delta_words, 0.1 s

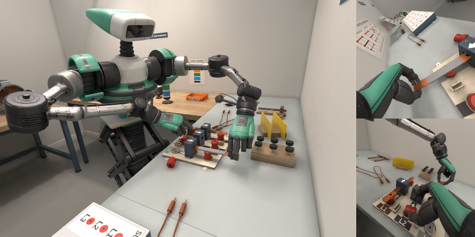R -3 348 742, 32 87 38, 93 -21 -30, 37, tips 15 21 124, 23 73 126, 6 73 125, -10 40 66, -21 39 60. L 175 360 566, 1 100 0, 48 0 88, 16, tips 15 -32 124, 23 -62 125, 6 -62 125, -10 -42 56, -22 -41 51. Base. Camera 1216, -2 36 93, 100 6 0

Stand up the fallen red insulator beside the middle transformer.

R right 0 tipaway 0 open 1t500500500m500500500r500500500l500500500 L right 0 close 14t501491498i500504498m500505498r500500501l500500500 B500500500
